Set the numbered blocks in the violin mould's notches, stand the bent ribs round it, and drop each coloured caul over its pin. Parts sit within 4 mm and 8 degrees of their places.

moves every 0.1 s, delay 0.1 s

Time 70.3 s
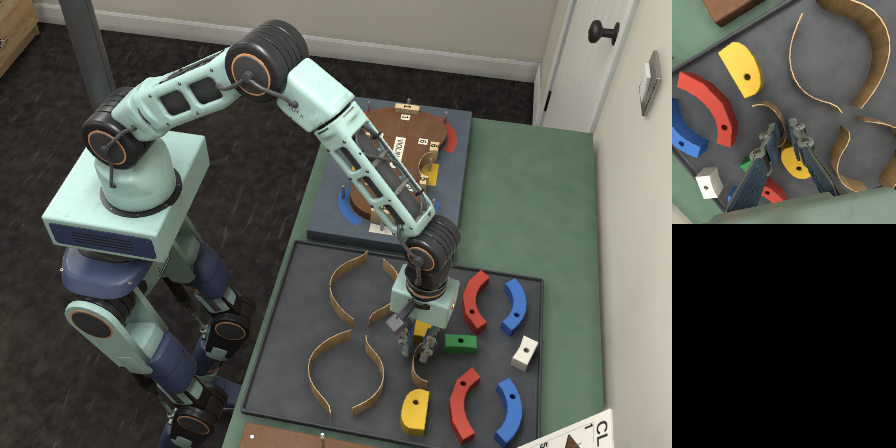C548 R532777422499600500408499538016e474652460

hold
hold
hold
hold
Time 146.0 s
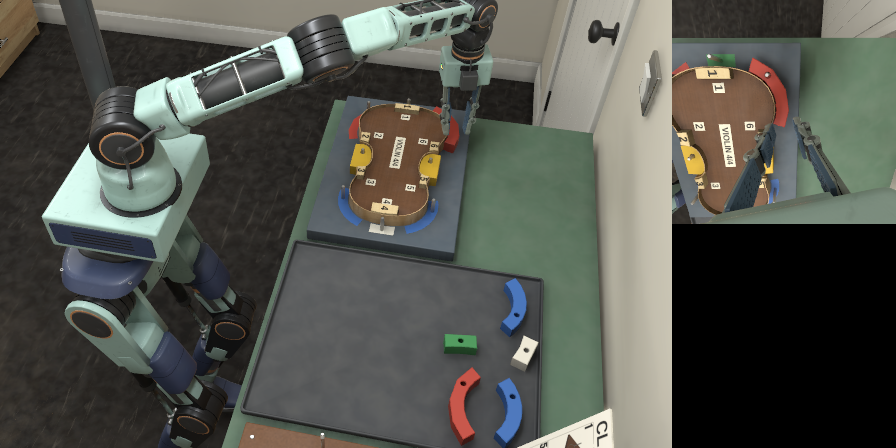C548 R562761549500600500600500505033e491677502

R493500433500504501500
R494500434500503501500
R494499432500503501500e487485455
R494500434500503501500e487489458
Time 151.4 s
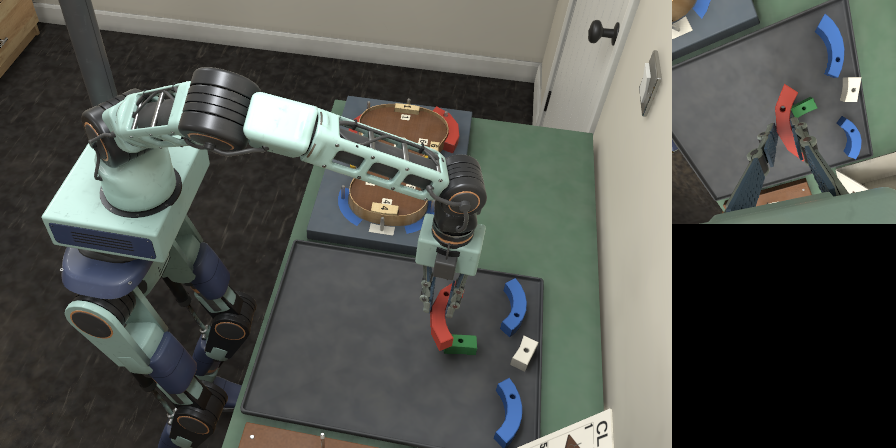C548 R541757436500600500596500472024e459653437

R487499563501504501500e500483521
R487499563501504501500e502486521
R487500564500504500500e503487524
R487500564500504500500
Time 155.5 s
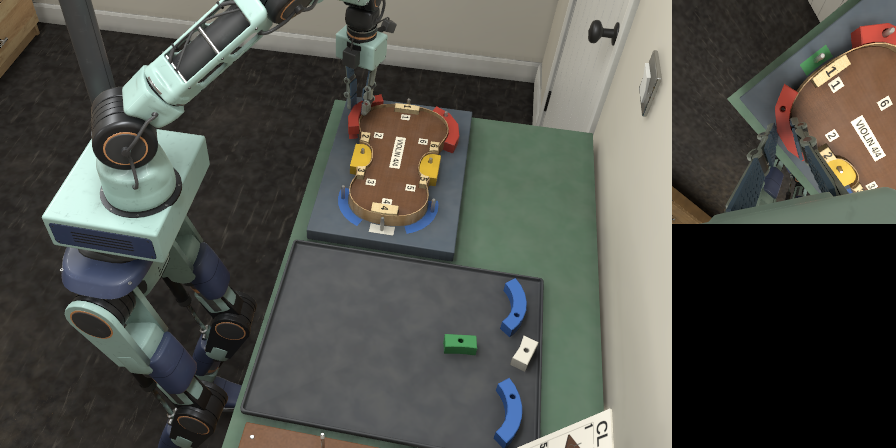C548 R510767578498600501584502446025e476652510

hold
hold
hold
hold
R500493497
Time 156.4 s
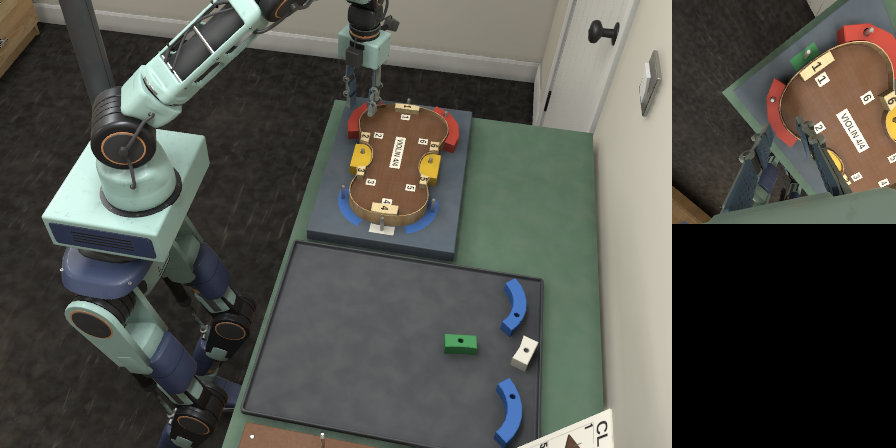C548 R512762570499600501586501448048e474649505

R517497440499494500500e498491460
R517500442499494501500
R517500441500494501500
R516500440500494500500
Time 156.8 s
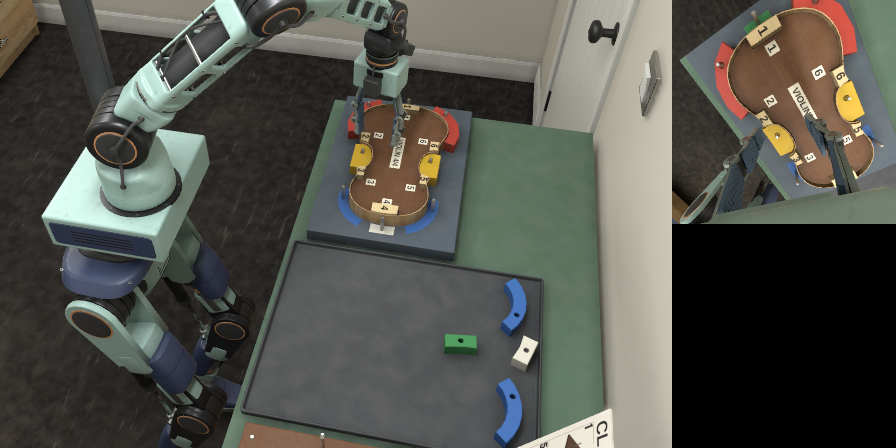C548 R520761544498600501590502456073e473644488

R516500440499494500500
R517500442499495500500
R517501440499495500500
R517501440499494500500e495505468
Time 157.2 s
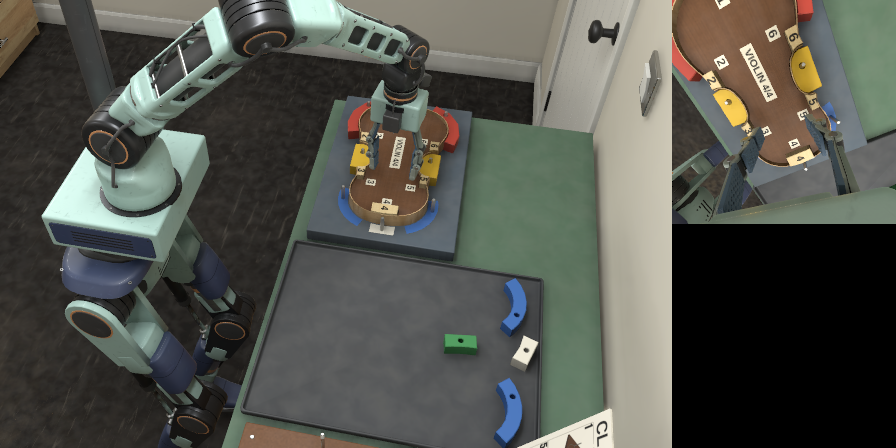C548 R527761518499600501593502464073e470643473

R517500441499494500500e495507468
R517500441500494500500
R517500440500494500500
R516500441499494500500
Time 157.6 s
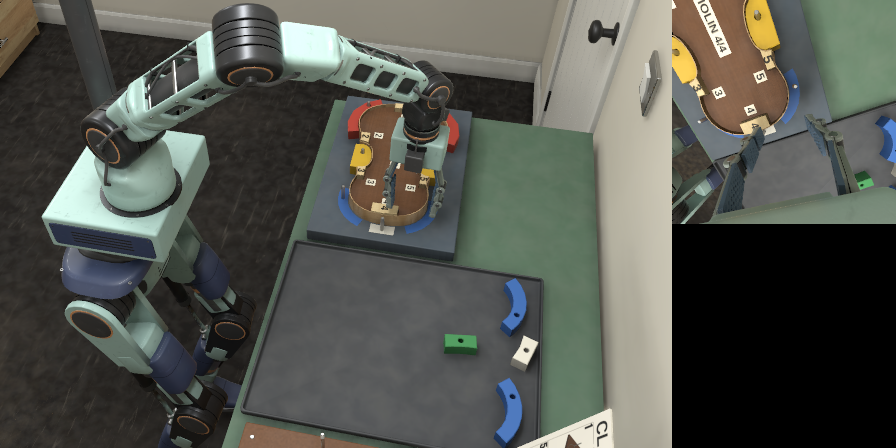C548 R535761492499600501596502473073e467646459

R516500442499494499500
R517500441499495499500
R517501440500495500500
R517501440500494500500e501520475
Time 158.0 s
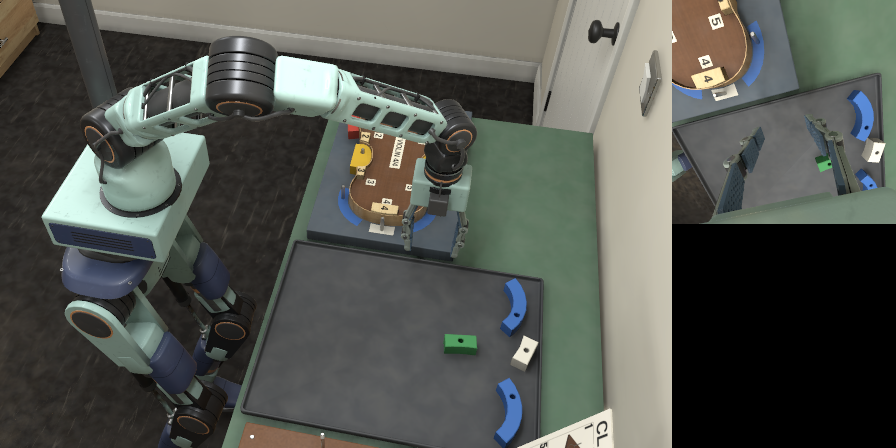C548 R543761462499600501599501483073e466653445

R517501441499494499500e501522477
R516504443499494499500
R515509446499495500500
R512514457500496500500
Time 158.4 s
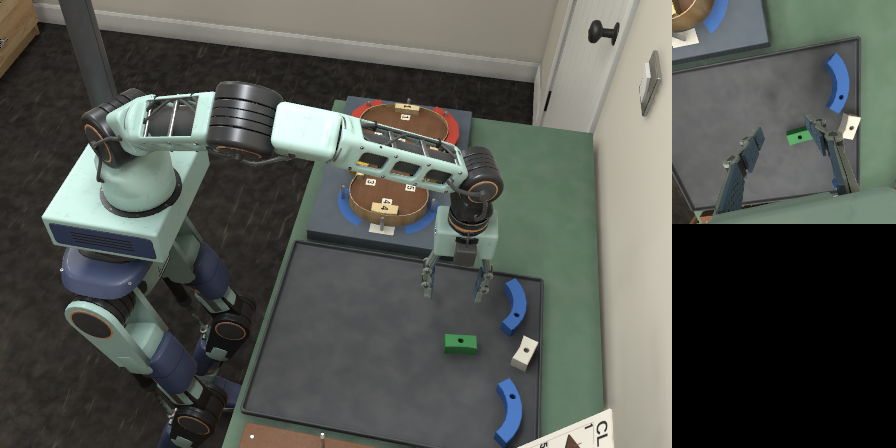C548 R550763440499600501600501491073e467661438

R509518472500497499500
R505514487
R502508497
R500503500
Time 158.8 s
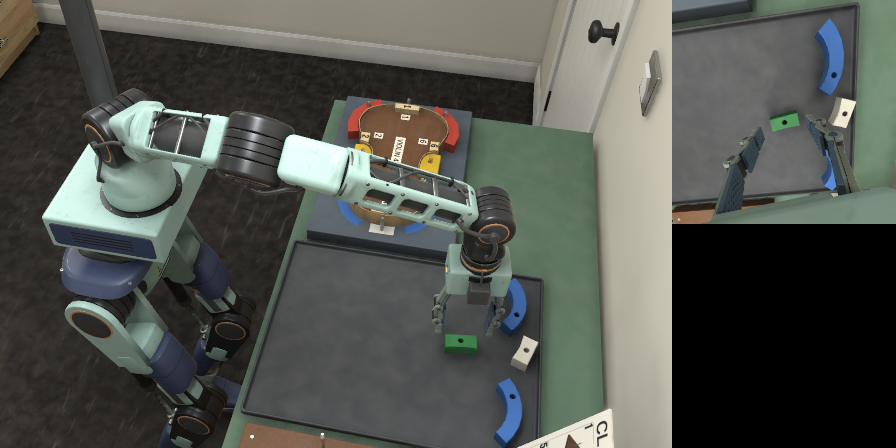C548 R553769429499600502600501494073e470670434

hold
R500500500
hold
R500501501
R500507500
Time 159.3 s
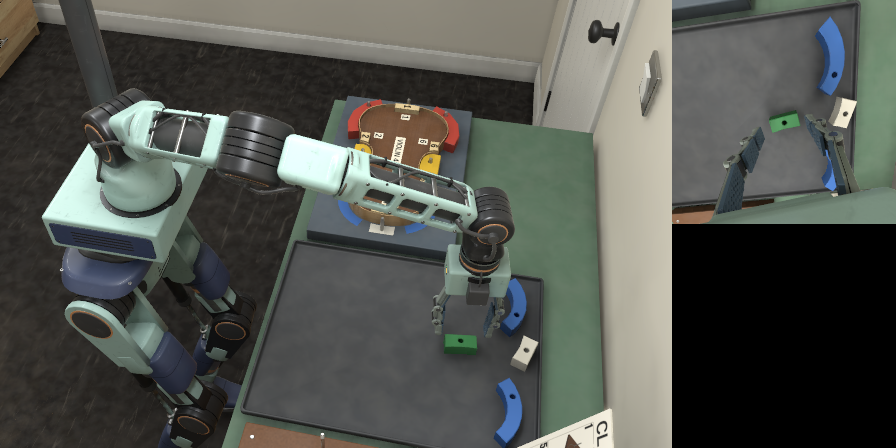C548 R553770429500600501600500494073e470670434

R500513500
R500518500
R500520500
R500516500
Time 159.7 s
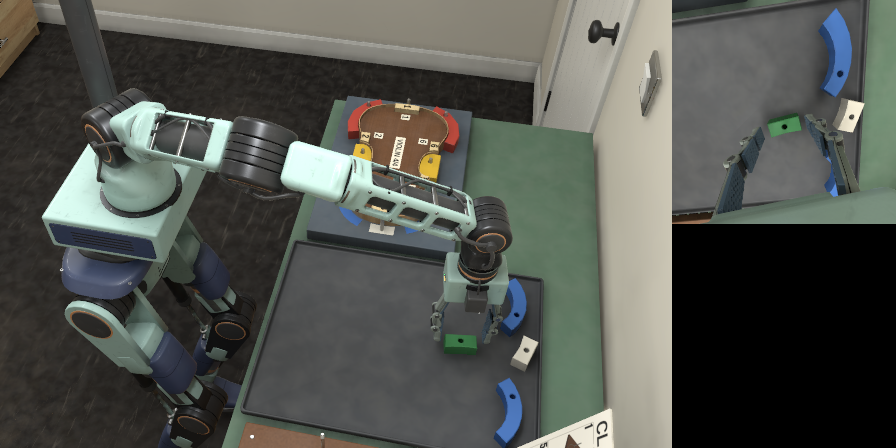C548 R553776429500600501600501494073e471672434

R500510500
R500504500
hold
R500500500500500500472
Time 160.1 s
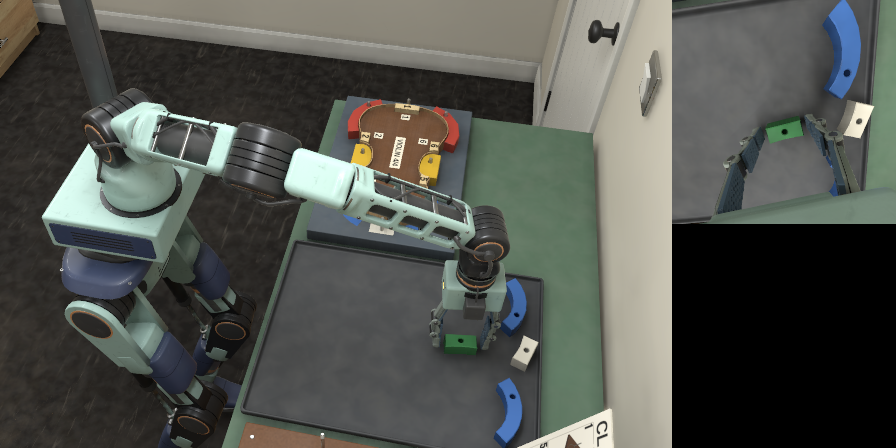C548 R553780430500600501600500494073e472675433

hold
R500501500
hold
hold
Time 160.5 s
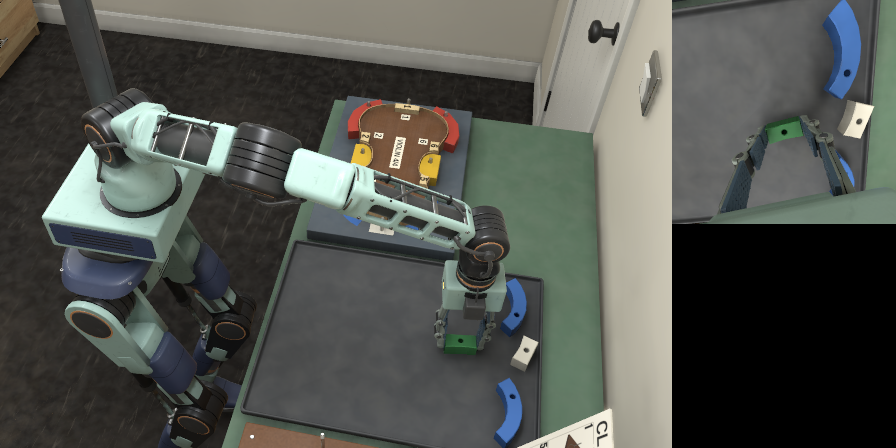C548 R553780430500600501600500494056e472675433

hold
hold
hold
R500492500
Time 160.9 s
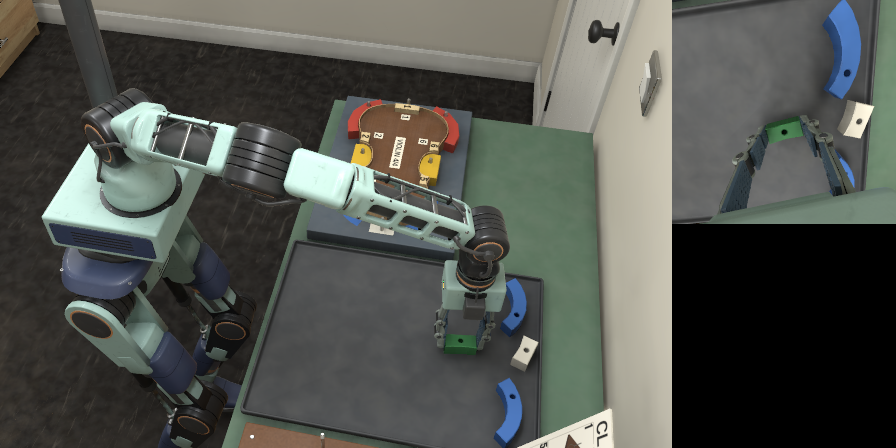C548 R553780430500600501600500494055e472675433

R500481501
R499464508
R498453520e492473508
R497460539499501500500e494472514
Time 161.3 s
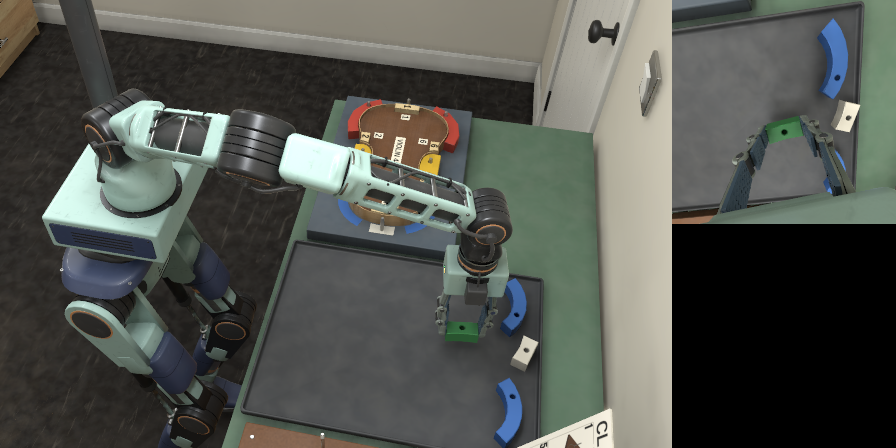C548 R553768432500600501600500494055e470670435

R496476555
R495489565500502501500
R495495567
R495500566501502501500
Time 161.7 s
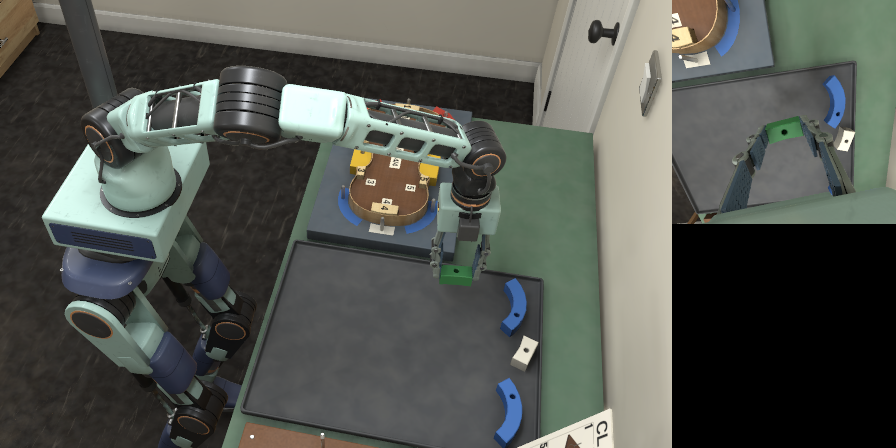C548 R551759456500600500600500492055e469658443

R495500565
R494500567501501500500e509493525
R494500566500502500500e510496525
R495500566500502500500
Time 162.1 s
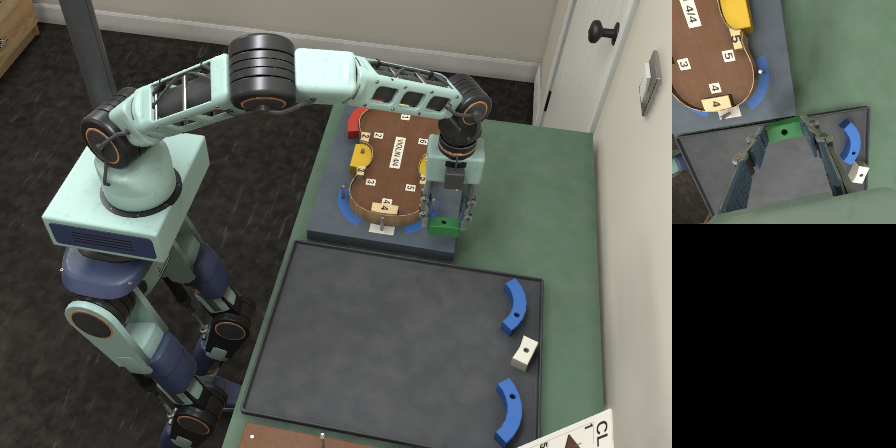C548 R548759485499600500599501490055e472654454

R495500568
R495500566501501500500
R495500566501502500500
R495500566501502499500
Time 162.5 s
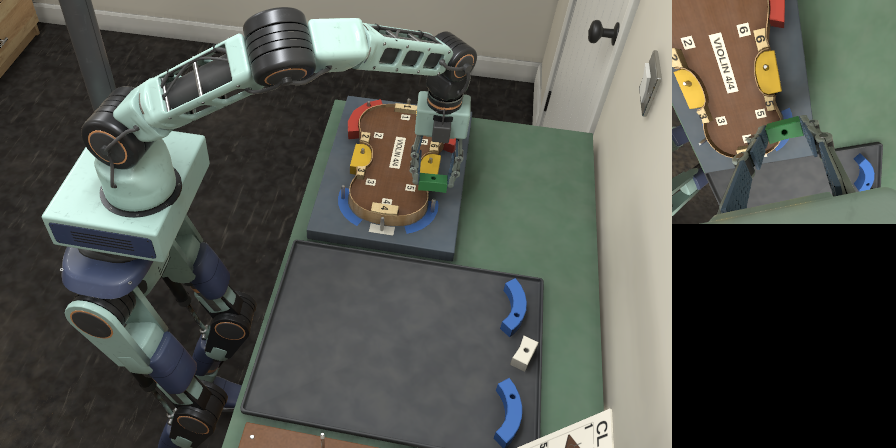C548 R545759518499600500599501487055e479654473

R495499567500502499500e511508536
R495499567500502500500
R495500566
R495500566501501500500
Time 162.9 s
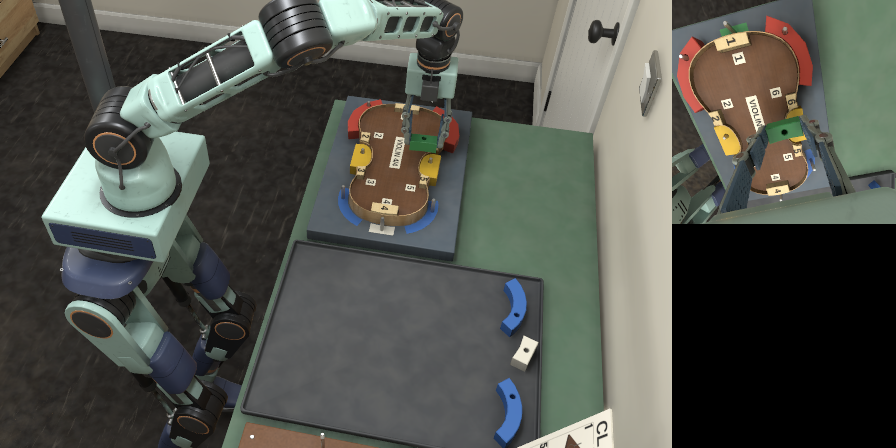C548 R543758547498600499599501484055e483658490

R494500566501502499500
R494501565501502499500
R495502562
R496506551500501499500
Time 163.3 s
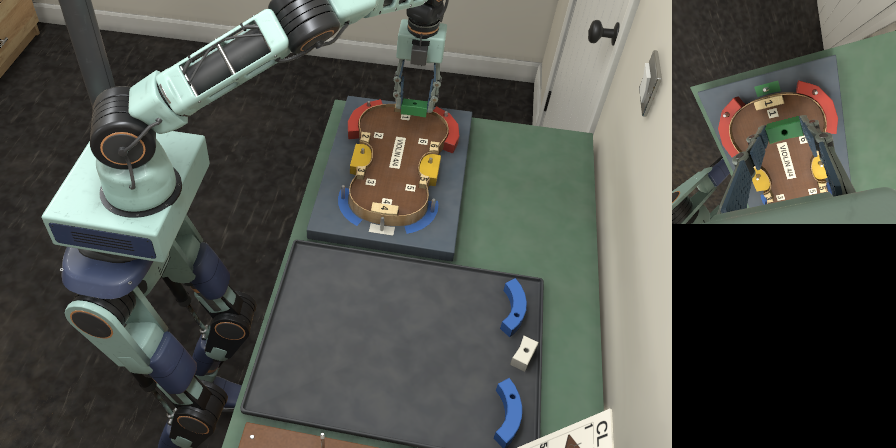C548 R540759576499600500598501482055e485667511

R497508539
R499507522501501500500
R500506508
hold
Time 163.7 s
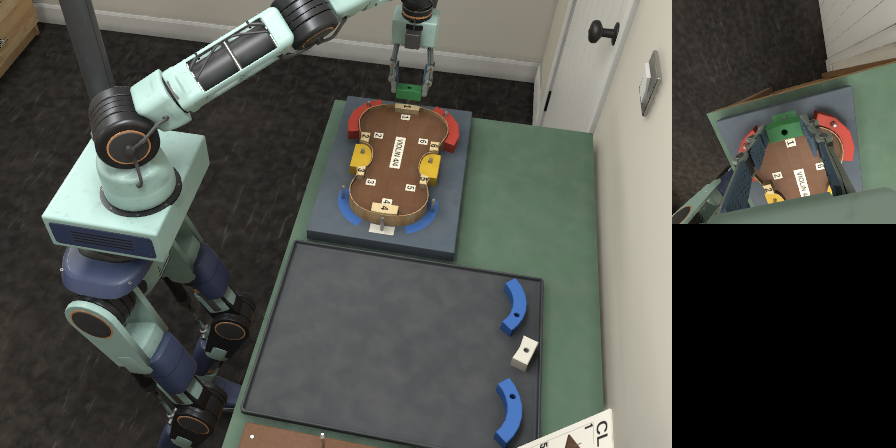C548 R539762587499600500598501480055e484674521

R500501499
hold
hold
R501501500
R501503500499500500500
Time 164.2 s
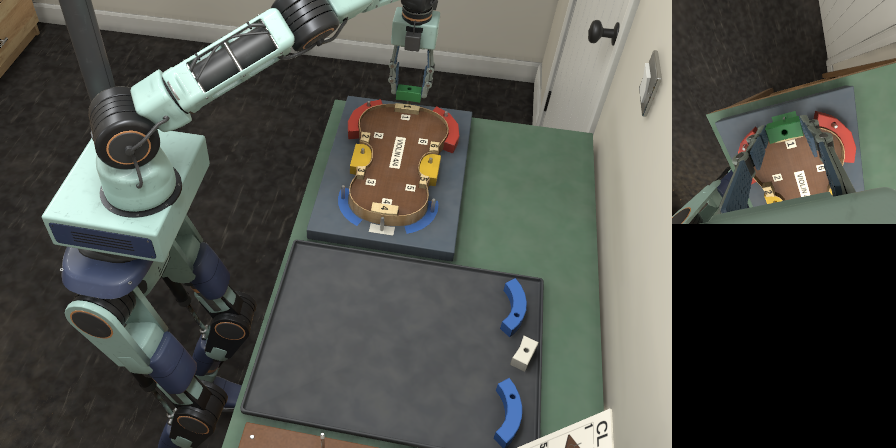C548 R539763587499600500598501480055e484674521

R500505500
R500505500
R500505500
R500505500
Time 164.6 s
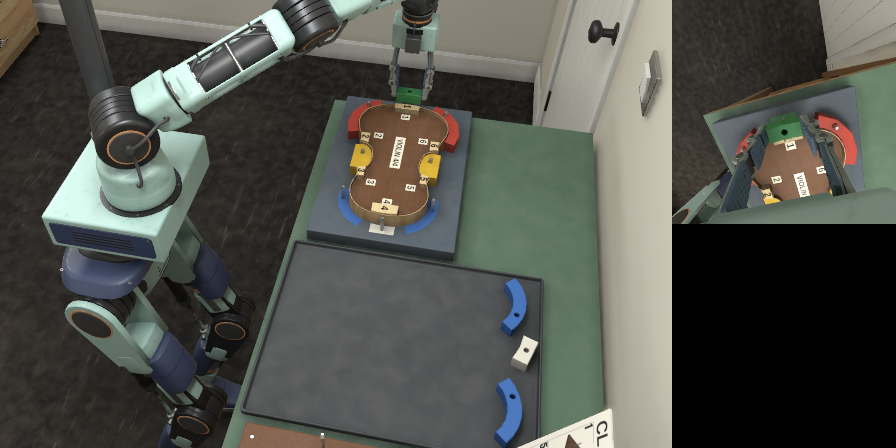C548 R539765587499600499598501480055e484675522

R500505500
R500505500
R500505500
R500505500
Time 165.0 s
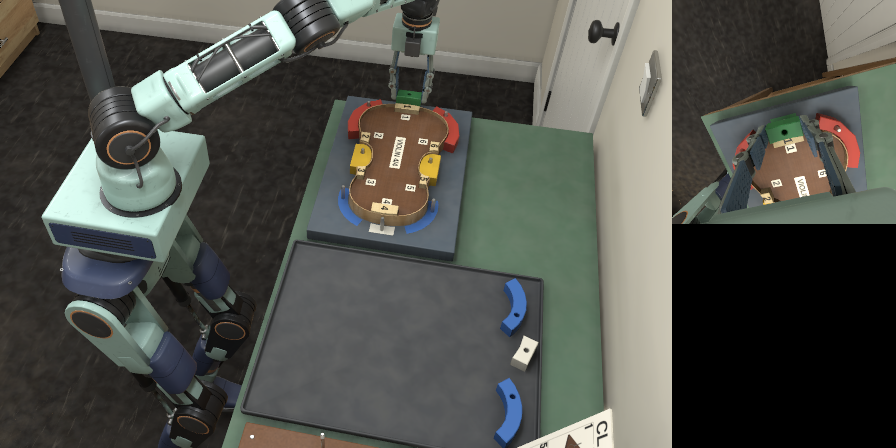C548 R539767587499600499598501480055e485676522

R500505500
R500505500e502504498
R500505500e502504498
R500505500e501503499
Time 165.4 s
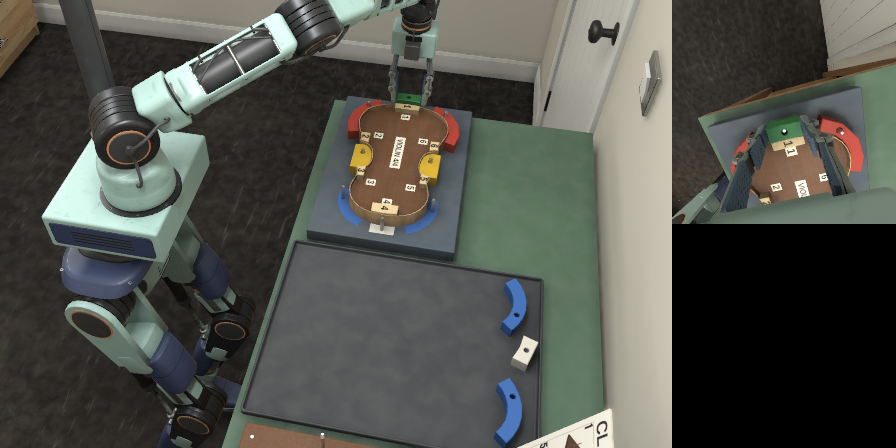C548 R539769587499600499598501480055e485677521

R500505500
R500505500
R500505500
R500505500
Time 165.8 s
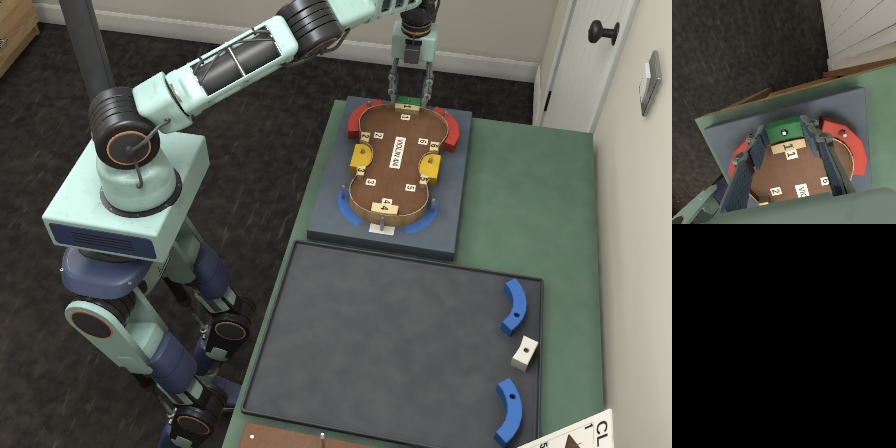C548 R539772587499600499598501480055e486679521

R500504500
R500502500
R500501500500500500510
R500500500500500500508
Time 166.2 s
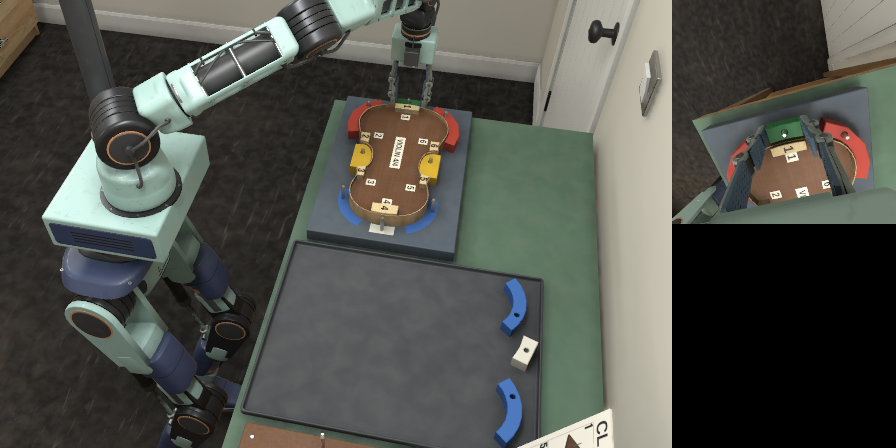C548 R539773587499600499598501480055e486679522

hold
hold
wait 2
R500497500
R500492499
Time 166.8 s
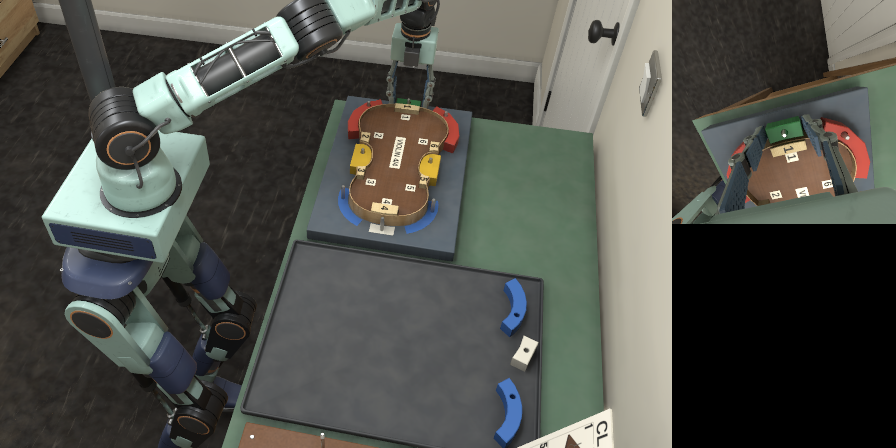C548 R539773587499600499598501480063e486679522

R500481499
R501473494500502500507
R506476475500508499500
R512486453499515499500
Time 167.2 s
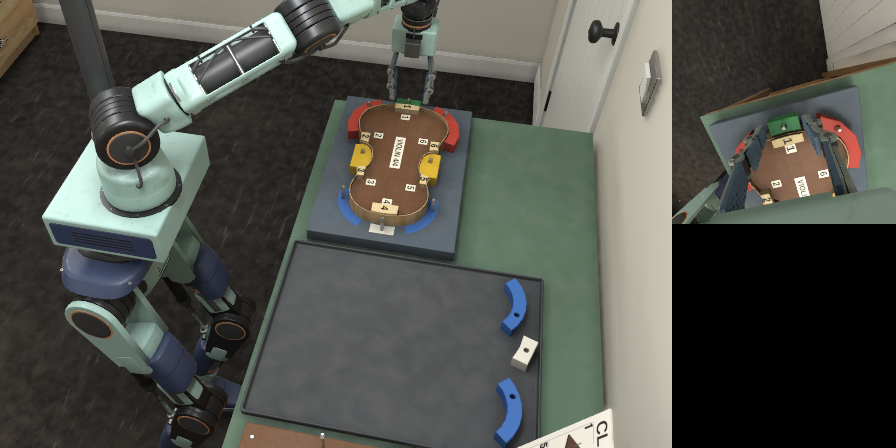C548 R539765586499600499598501479064e485675520

R515494440499520499500
R515498440500520499500e501480459
R515500440500520499500e500484461
R515501439500520499500e498486465
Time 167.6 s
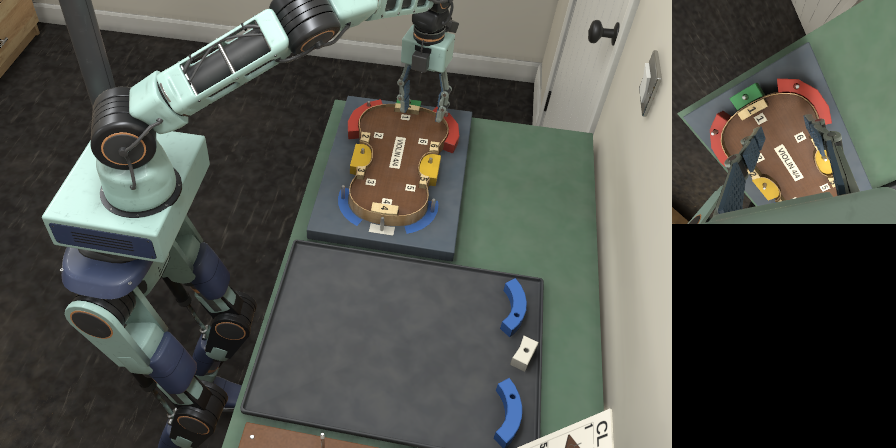C548 R546761560501600499587498451070e485663500

R515500439500520499500e496488468
R515500439500521498500e495489470
R515500440500520498500e495491472
R515500441500520499500e496494474
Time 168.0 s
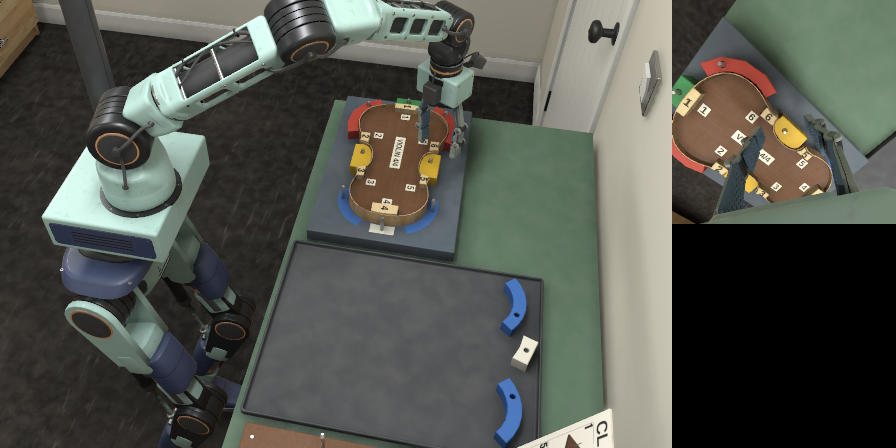C548 R552762536503600498570497429070e483658489

R515500440500520499500e497497476
R516500440500520498500e496498476
R515500439500520498500
R515500440500520498500
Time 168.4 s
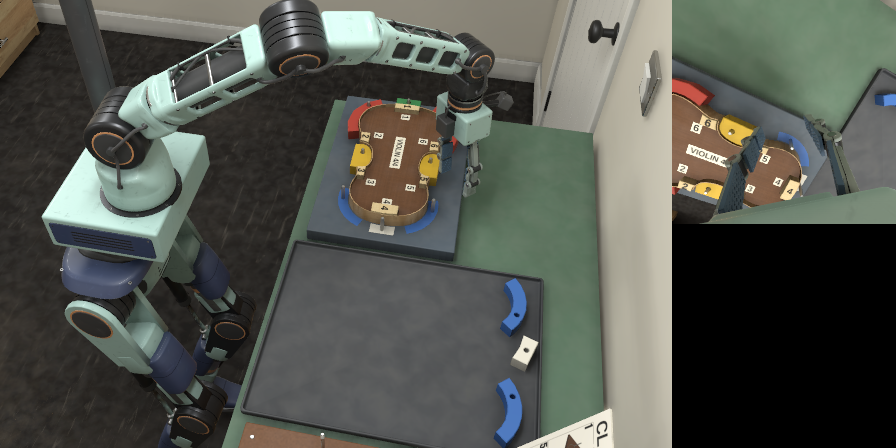C548 R559762510504600498546496411070e482657478

R515500441500520498500
R515500441501520498500
R515500440501520498500
R515500439501520497500
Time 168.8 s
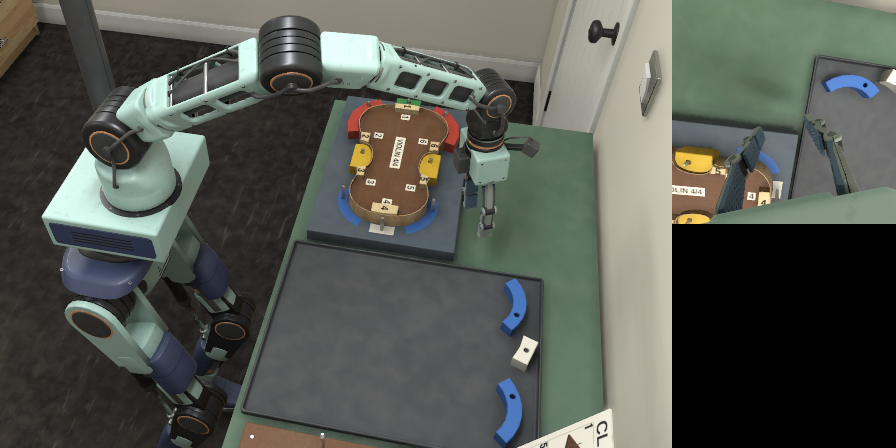C548 R566762484506600497516496401070e481658469

R515500441501519497500
R515500439501520498500
R515501440501520498500e505524480
R515502441501520497500
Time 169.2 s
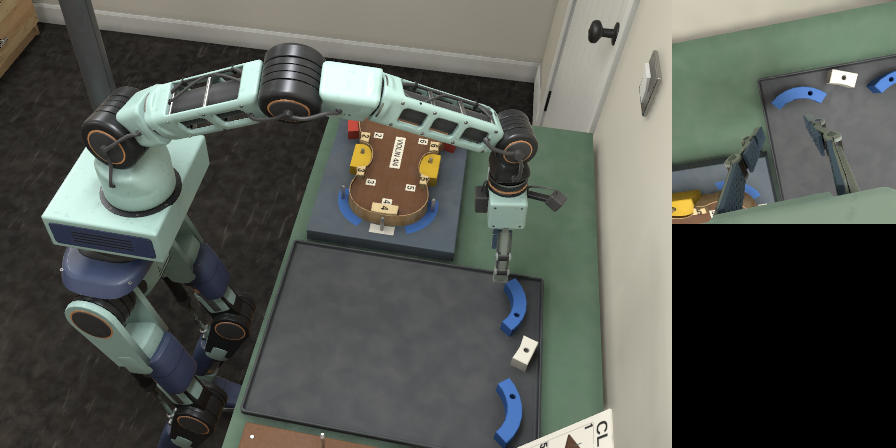C548 R573762457509600497485498401070e482665460

R515504443501519497500
R514508446501518497500
R511514457501514498500
R508517469500510498500
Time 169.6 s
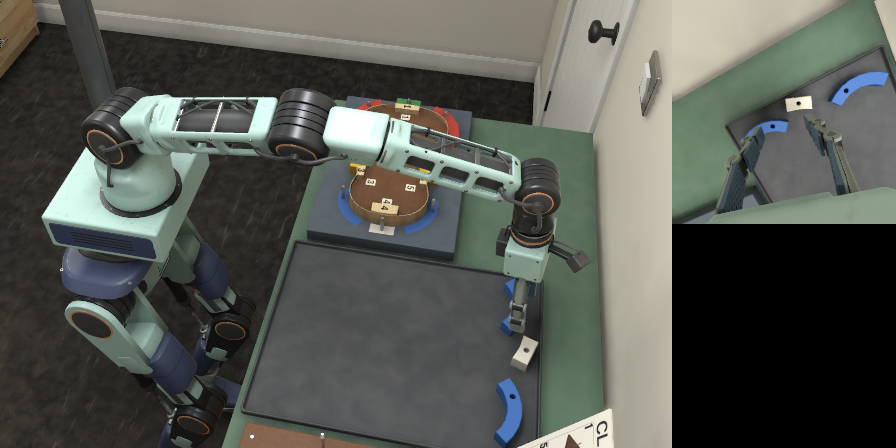C548 R579765429511599496455502411070e487685452

R505514485500505499500
R502508495
R501504500
hold
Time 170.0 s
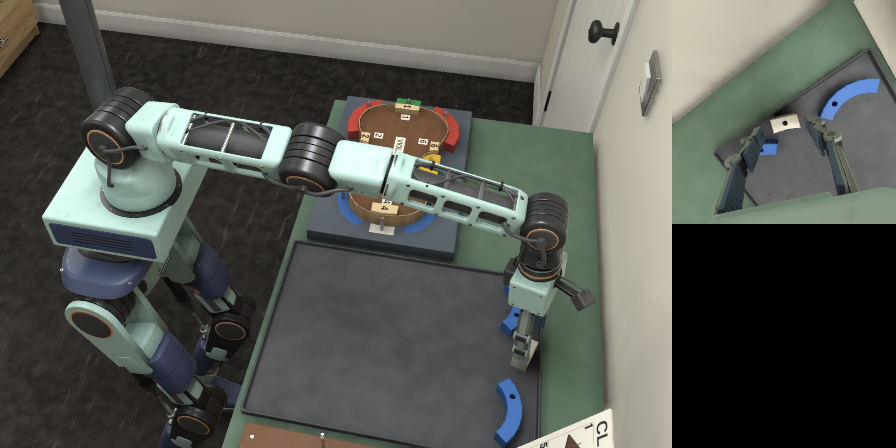C548 R581770424511599497449503414070e489693452

hold
hold
R500506500
R500513499
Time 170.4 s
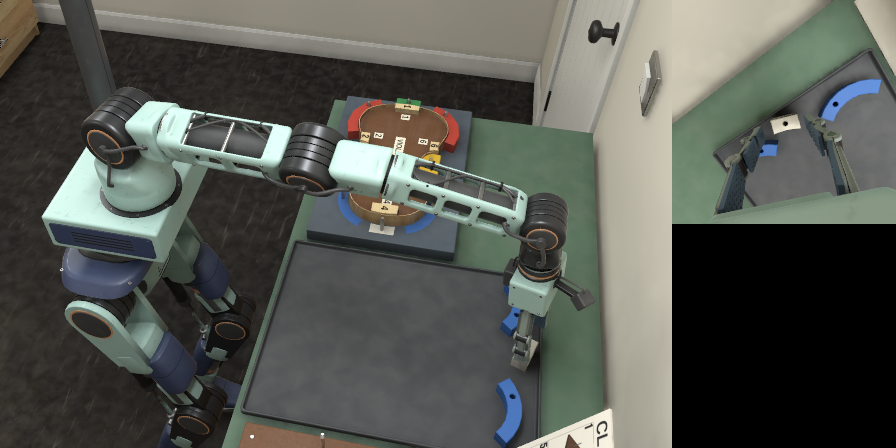C548 R581770424512599496449503414070e489692453

R500519499
R501519500
R500515500
R500510500
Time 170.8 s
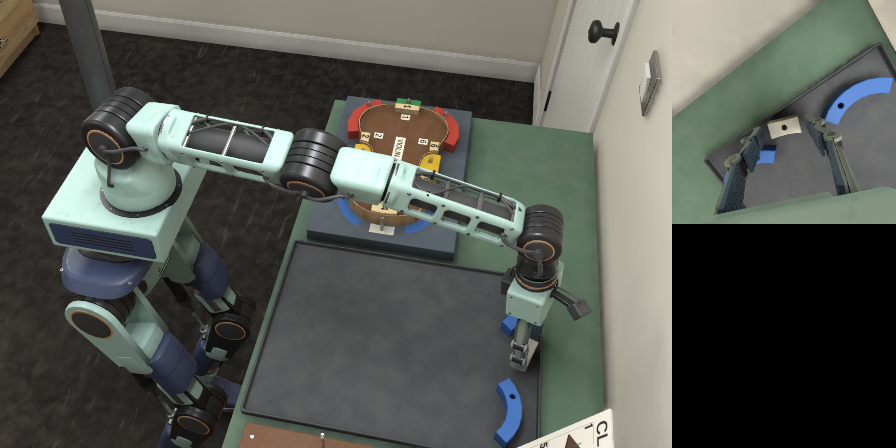C548 R581778424512599496449503414070e490696452

R500505500
hold
hold
R500500500500500500472
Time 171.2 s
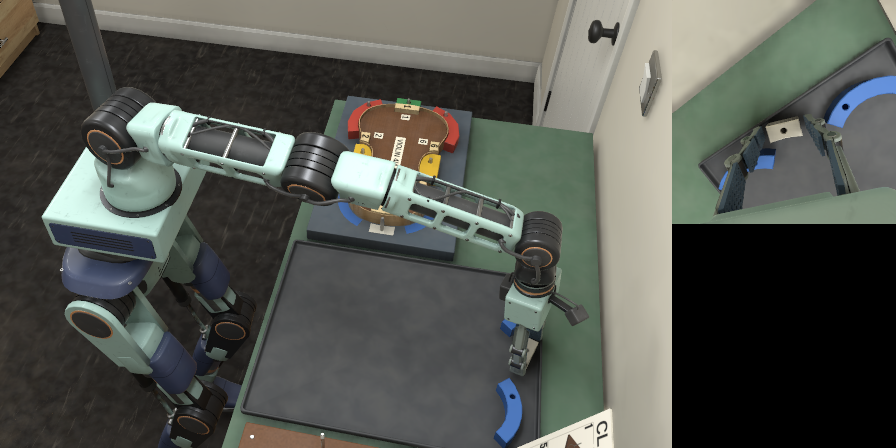C548 R581780423512599496449503414070e490697452

hold
hold
hold
hold
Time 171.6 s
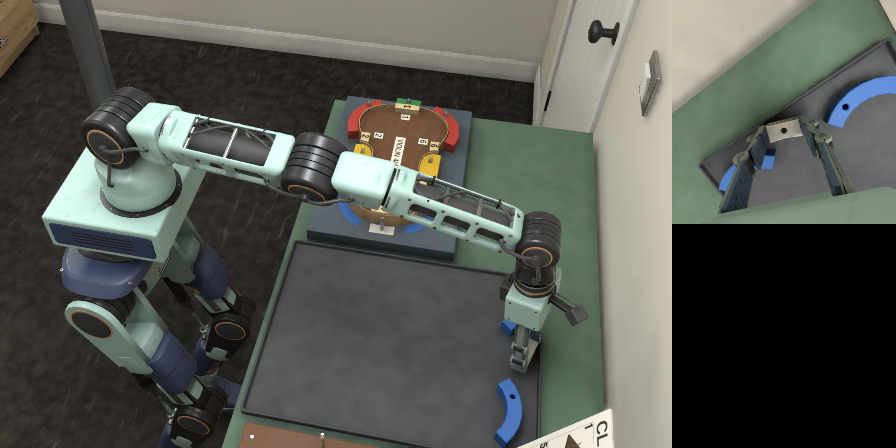C548 R581780423512599496449503414053e490697452

hold
hold
hold
R500492500
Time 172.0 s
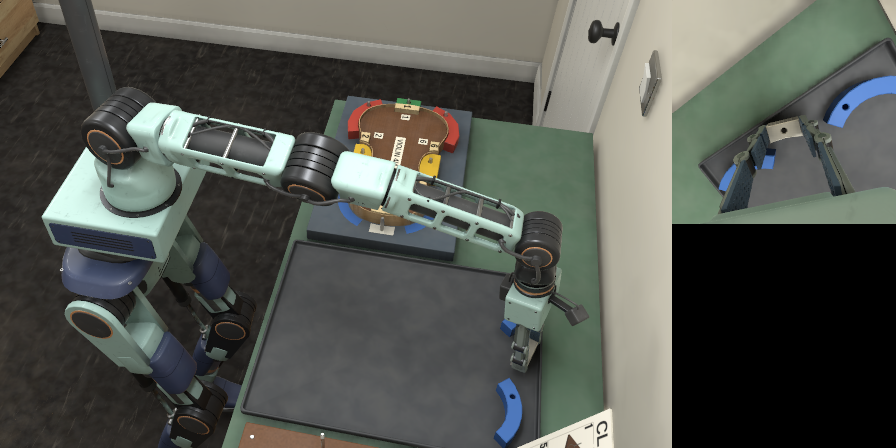C548 R581780423512599496449503414053e490697452

R499481501500501500500
R495464506500503500500
R489454513500506500500
R481461522500511500500
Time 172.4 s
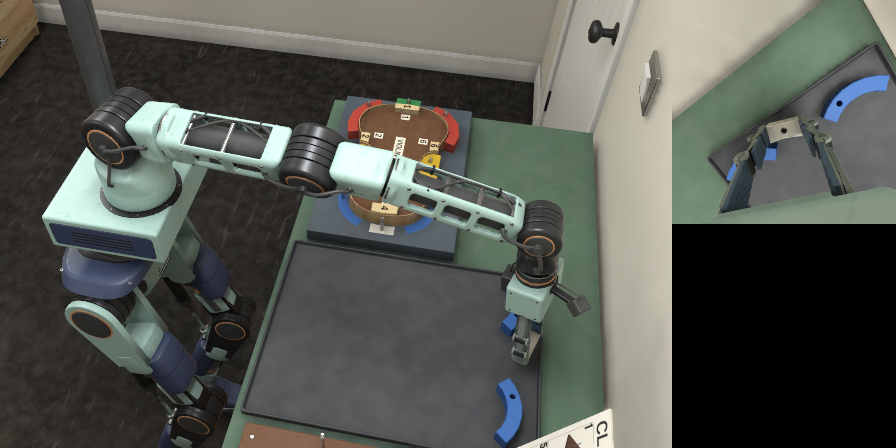C548 R581772425512599496448503415053e488689452

R474477530500515500500
R469488536500518501500e478447511
R464493542501520501500
R460497546501522501500
